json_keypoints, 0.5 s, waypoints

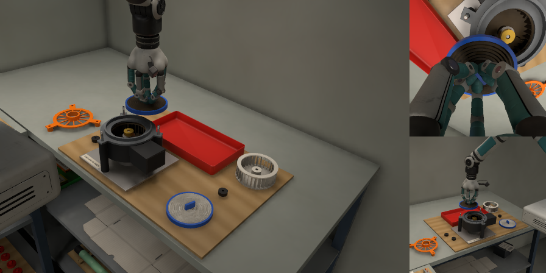R 610 140 193, 0 0 -100, 7 100 0, 10, tips 0 -12 145, 9 -3 146, 9 10 146, -9 10 145, -8 -2 147. Base. Camera -59 -485 652, 71 46 -53, 58 -81 7
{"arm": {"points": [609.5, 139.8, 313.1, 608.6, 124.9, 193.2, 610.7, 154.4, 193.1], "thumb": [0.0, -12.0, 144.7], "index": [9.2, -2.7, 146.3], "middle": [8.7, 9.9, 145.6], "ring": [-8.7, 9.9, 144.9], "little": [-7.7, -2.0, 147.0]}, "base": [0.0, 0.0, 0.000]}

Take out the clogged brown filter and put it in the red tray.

{"arm": {"points": [717.3, 130.8, 298.6, 715.9, 120.3, 178.7, 718.1, 140.2, 178.5], "thumb": [0.0, -5.1, 140.8], "index": [-4.9, 0.5, 137.3], "middle": [-1.3, 0.8, 137.6], "ring": [0.2, 2.0, 138.1], "little": [6.3, 0.9, 138.0]}}
